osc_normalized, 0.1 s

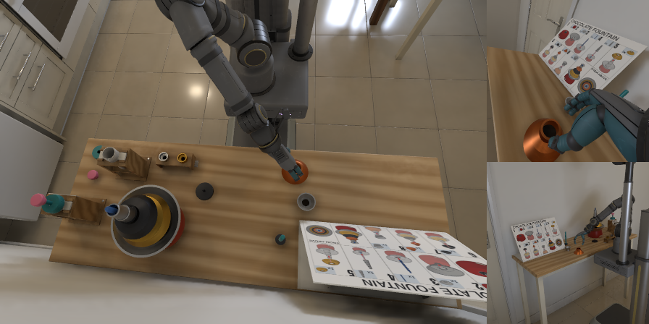R 382 141 80, -13 32 -94, 87 49 4, 52, tips 13 7 104, 18 72 105, 3 72 106. Base. Camera 642 74 823, -33 -11 -94, -8 99 -8

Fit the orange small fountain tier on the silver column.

[-0.006, 0.015, -0.063, 0.000, 0.000, 0.000, -0.29, 0.000, 0.000, 0.000, 0.000, 0.000, 0.000, 0.000, 0.000, 0.000, 0.000, 0.000, 0.000]
